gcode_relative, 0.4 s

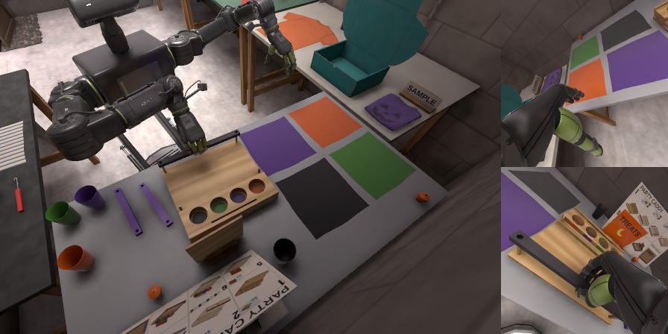R 399 1 80, 0 1 -100, 97 -22 0, 16, tips 16 31 124, 21 63 125, 5 62 125, -12 61 121, -28 60 109. L 367 473 164, 0 -1 -100, -100 -9 0, 96, tips 15 12 123, 21 -106 124, 4 -106 125, -13 -107 122, -28 -104 102. Base. Camera 885 -260 725, -37 41 -83, 73 69 1

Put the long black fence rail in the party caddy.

T1 G91 G1 X-1.3 Y-0.8 Z-5.0 A0.0 B0.0 C0.0 S0.8
T1 M100 (thumb) -0.5 -1.0 1.0
